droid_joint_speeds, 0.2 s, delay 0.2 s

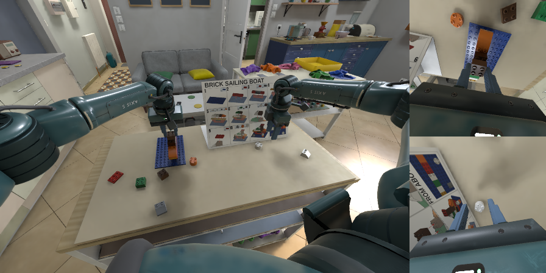R joints 108 71 -120 83 -86 80 -60, 455 -496 103, -2 -6 -100, -94 34 0, 45. L joints 93 -8 -96 49 -92 78 -134, 577 -86 140, 21 -5 -98, 21 98 -1, 30. Torso joints 347. Base. Head -23 40. Camera 107 -33 505, 70 -30 -64, -39 -92 0

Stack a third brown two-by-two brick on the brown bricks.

[-0.02, 0.42, 0.06, -0.14, 0.02, 0.01, 0.63, 0.59, 0.00, 0.00, 0.00, 0.00, 0.00, 0.00, 0.00, 1.00, 0.000, 0.000, 0.000, 0.00, 0.00, 0.00]
